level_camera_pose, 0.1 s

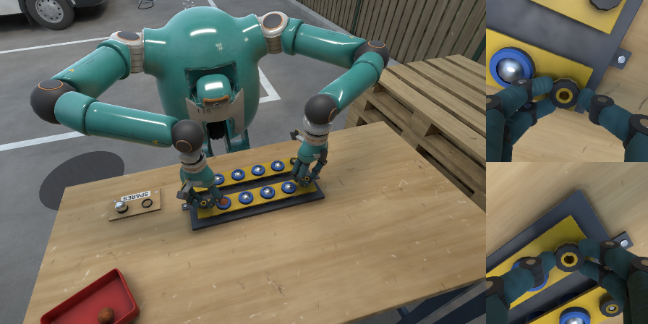R -139 581 440, -1 100 0, -95 -1 31, 20, tips 0 -18 144, 12 18 145, -12 18 146. L 162 580 518, 0 100 0, 84 0 54, 20, tips 0 18 145, 12 -20 146, -12 -18 146. Base. Camera 1493, -4 70 71, 100 5 0
R465645360499600500405499531020t500500500i500500500m500500500 L540645379500600500584500554020t500500500i500500500m500500500 B500500500

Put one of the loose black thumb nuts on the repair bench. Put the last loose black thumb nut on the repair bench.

R465645360499600500405499531005t500523489i500482493m500481492 L540645380500600500585500553005t500484493i500514495m500512496
